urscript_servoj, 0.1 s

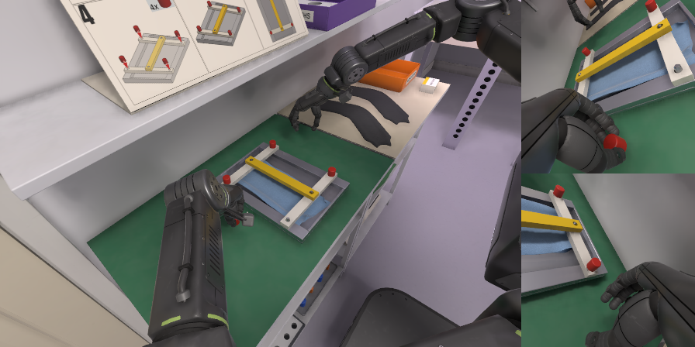R joints 111 42 -123 101 82 -36 33, 574 -139 84, 0 0 -100, 85 52 0, 36, tips 13 15 105, 18 64 106, 3 64 106, -11 64 102, -23 66 92. L joints 85 61 -92 100 103 -51 -31, 523 216 58, 2 1 -100, -45 89 0, 13, tips 13 -26 104, 19 -51 105, 3 -51 105, -11 -45 102, -23 -47 91. Torso joints 623. Base. Camera 234 429 522, 50 -53 -69, -76 -65 -6
servoj([1.9417, 0.7410, -2.1429, 1.7591, 1.4358, -0.6349, 0.5756]) # right
rq_move(140) # right
set_thumb([0.013, 0.015, 0.105]) # right
set_index([0.018, 0.064, 0.106]) # right
set_middle([0.003, 0.064, 0.106]) # right
set_ring([-0.011, 0.064, 0.102]) # right
set_little([-0.023, 0.066, 0.092]) # right
servoj([1.4816, 1.0719, -1.5990, 1.7515, 1.8062, -0.8879, -0.5420]) # left
rq_move(215) # left
set_thumb([0.013, -0.026, 0.104]) # left
set_index([0.019, -0.051, 0.105]) # left
set_middle([0.003, -0.051, 0.105]) # left
set_ring([-0.011, -0.045, 0.102]) # left
set_little([-0.023, -0.047, 0.091]) # left
set_torso([0.623])
set_base([0.000, 0.000, 0.0000])

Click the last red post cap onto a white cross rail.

servoj([1.9465, 0.7420, -2.1409, 1.7598, 1.4415, -0.6390, 0.5720]) # right
set_thumb([0.013, 0.014, 0.105]) # right
set_middle([0.003, 0.064, 0.105]) # right
servoj([1.5007, 1.0704, -1.6132, 1.9298, 1.8166, -0.9052, -0.5418]) # left
rq_move(255) # left
set_thumb([0.014, -0.040, 0.100]) # left
set_index([0.018, -0.043, 0.102]) # left
set_middle([0.003, -0.046, 0.103]) # left
set_ring([-0.011, -0.046, 0.102]) # left
set_torso([0.620])
set_base([0.000, 0.000, -0.0005])
